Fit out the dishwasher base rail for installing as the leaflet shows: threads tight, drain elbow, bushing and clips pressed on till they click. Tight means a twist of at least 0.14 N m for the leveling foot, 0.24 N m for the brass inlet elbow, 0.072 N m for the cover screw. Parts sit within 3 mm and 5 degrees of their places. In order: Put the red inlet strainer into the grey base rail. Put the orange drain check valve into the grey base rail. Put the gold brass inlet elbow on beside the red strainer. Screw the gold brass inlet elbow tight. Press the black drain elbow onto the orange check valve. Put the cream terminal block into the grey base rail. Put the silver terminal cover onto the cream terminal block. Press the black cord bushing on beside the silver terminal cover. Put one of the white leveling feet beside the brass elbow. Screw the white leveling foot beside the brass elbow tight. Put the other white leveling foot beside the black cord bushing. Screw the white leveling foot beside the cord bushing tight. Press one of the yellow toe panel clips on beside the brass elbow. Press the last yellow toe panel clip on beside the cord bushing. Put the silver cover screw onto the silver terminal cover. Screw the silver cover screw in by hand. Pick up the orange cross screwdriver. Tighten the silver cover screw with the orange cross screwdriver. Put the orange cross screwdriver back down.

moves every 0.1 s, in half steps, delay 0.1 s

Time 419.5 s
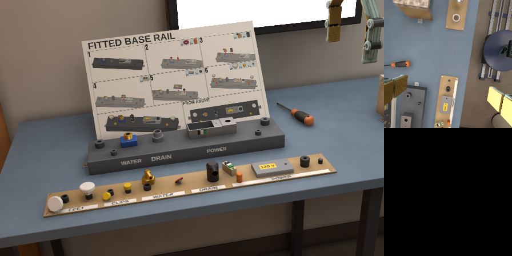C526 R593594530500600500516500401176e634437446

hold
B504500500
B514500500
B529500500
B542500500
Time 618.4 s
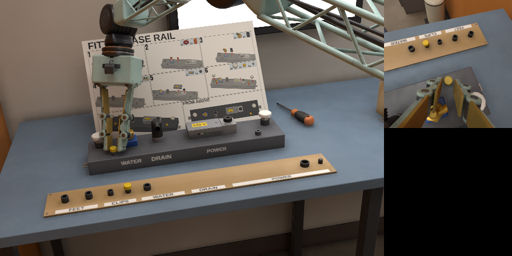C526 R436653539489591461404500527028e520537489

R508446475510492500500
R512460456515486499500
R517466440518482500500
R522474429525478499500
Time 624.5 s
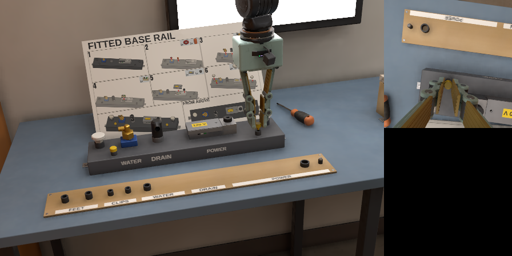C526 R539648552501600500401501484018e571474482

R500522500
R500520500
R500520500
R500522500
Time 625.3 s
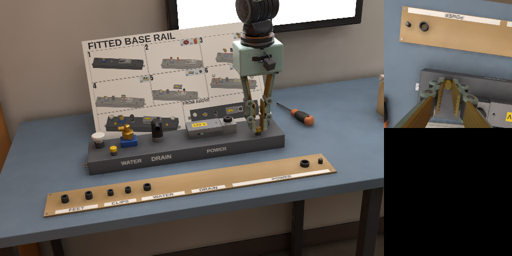C526 R539651552501600501401501484018e571476484

R498502500
R500496500
hold
hold
R498496500500500500510
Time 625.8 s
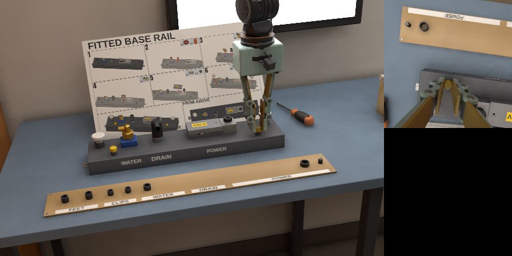C526 R539651552501600501401501484018e571476484

hold
hold
hold
hold
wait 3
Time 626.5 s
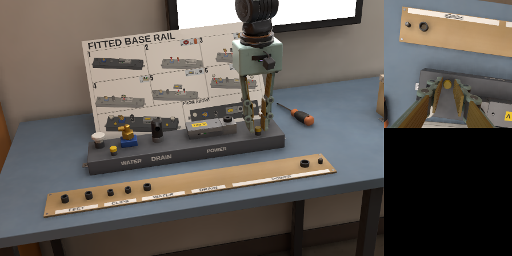C526 R538651552501600501401501484028e571475483

hold
hold
R505478497
R512458490500496500495
R540452470500488500500
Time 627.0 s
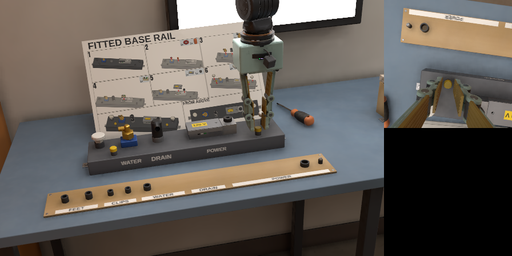C526 R539648552501600501401501484028e571474483

R569466450498480500500
R590480436498474502500
R598490430498470500500
R598504428498470500500
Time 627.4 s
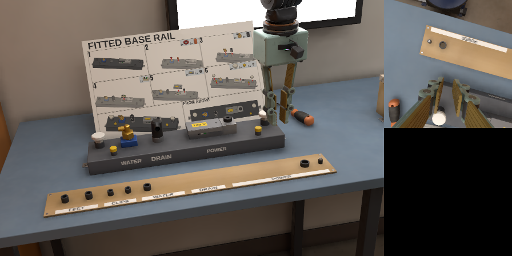C526 R554641541499600501405500468023e580463475

R593512431497472497500
R583528441497476497500
R563542455497480497500
R539544472497488497500
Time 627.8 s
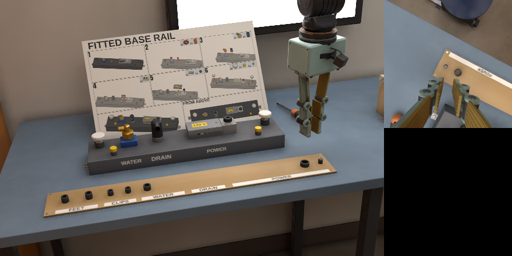C526 R573645527498600502413499450023e591457472

R515534487
R503520497
hold
hold
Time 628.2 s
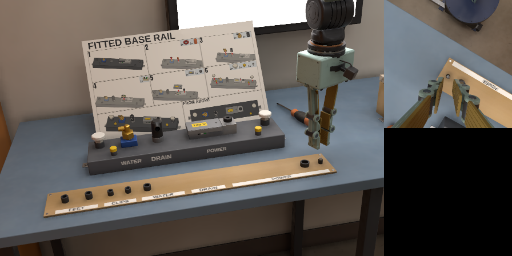C526 R576651525499600500415499447023e592460476

hold
R500516502
R500530502
R500540502
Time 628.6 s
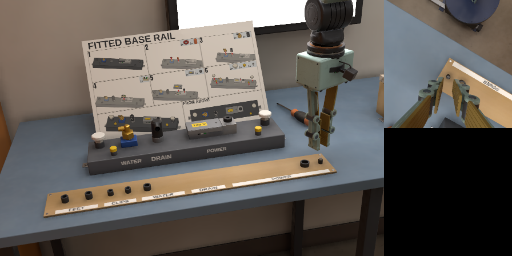C526 R576653525500600500415500447023e591461477

R500538500500500498500
R500532500
R500524500
R500512498
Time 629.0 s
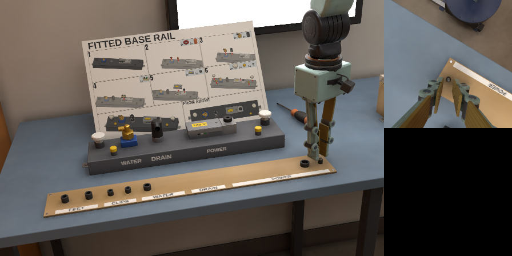C526 R576661525501600500415500447023e589466482

hold
hold
R500500500500500500477
R500500500
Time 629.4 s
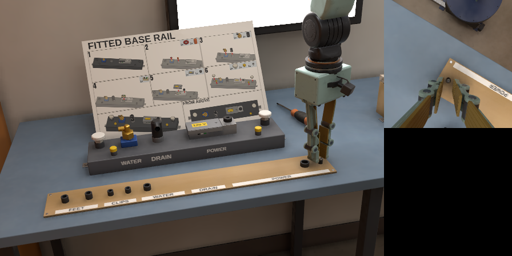C526 R576662525501600500415501447023e589467483

hold
hold
hold
hold
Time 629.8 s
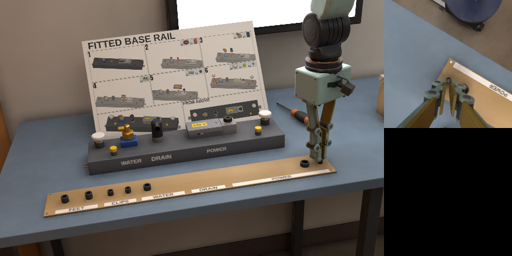C526 R576662525501600500415500447007e589468483

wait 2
R500474502500498500500
R495448503500492500500
R475428511500470500500
R452430524498442500500
